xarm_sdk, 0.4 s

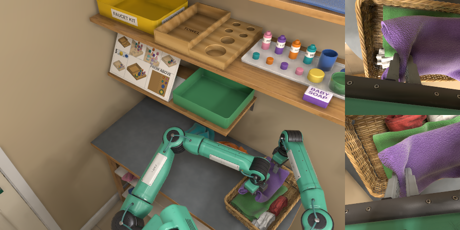R 712 -108 180, -15 3 -99, -96 22 15, 12. L 547 -79 181, 13 -3 -99, 96 -22 14, 11. Base. Camera -183 -229 1362, 54 45 -71, 61 -79 -4
right.set_servo_cartesian([712.3, -108.1, 180.0, 171.4, -0.4, -102.7])
right.set_gripper_position(90)
left.set_servo_cartesian([546.7, -78.9, 181.0, 172.2, -0.2, 76.9])
left.set_gripper_position(88)
base.move(0.0, 0.0, 0.0)

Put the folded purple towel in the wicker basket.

right.set_servo_cartesian([719.6, -108.8, 139.8, 172.4, -0.4, -98.0])
right.set_gripper_position(57)
left.set_servo_cartesian([553.7, -84.4, 140.9, 172.5, 0.1, 82.1])
left.set_gripper_position(48)
base.move(0.0, 0.1, 0.0)
